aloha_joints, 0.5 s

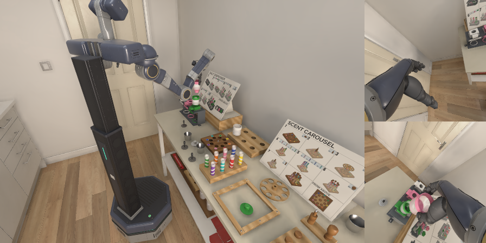R joints 13 54 1 73 40 -115 -62, 555 -210 354, 0 -1 -100, 35 94 -1, 50, tips 15 14 124, 24 78 125, 7 80 125, -10 43 56, -22 42 51. L joints -95 -66 142 122 77 -111 16, 352 368 465, 0 0 -100, -100 0 0, 96, tips 15 12 123, 21 -106 124, 4 -106 125, -13 -107 122, -28 -104 102. Torso joints 741. Base. Camera -565 -930 803, 68 53 -51, 60 -80 -4
[-1.663, -1.158, 2.475, 2.122, 1.336, -1.932, 0.281, 1.00, 0.015, 0.012, 0.123, 0.021, -0.106, 0.124, 0.004, -0.106, 0.125, -0.013, -0.107, 0.122, -0.028, -0.104, 0.102, 0.232, 0.940, 0.022, 1.268, 0.695, -2.011, -1.088, 0.52, 0.015, 0.014, 0.124, 0.024, 0.078, 0.125, 0.007, 0.080, 0.125, -0.010, 0.043, 0.056, -0.022, 0.042, 0.051, 0.741, 0.000, 0.000, 0.000]

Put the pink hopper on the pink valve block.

[-1.663, -1.160, 2.477, 2.122, 1.339, -1.933, 0.283, 1.00, 0.015, 0.012, 0.123, 0.021, -0.106, 0.124, 0.004, -0.106, 0.125, -0.013, -0.107, 0.122, -0.028, -0.104, 0.102, 0.137, 1.103, -0.113, 0.880, 0.799, -1.906, -1.340, 0.37, 0.015, 0.037, 0.120, 0.023, 0.066, 0.124, 0.006, 0.067, 0.123, -0.010, 0.043, 0.055, -0.021, 0.041, 0.052, 0.741, 0.000, 0.000, 0.000]
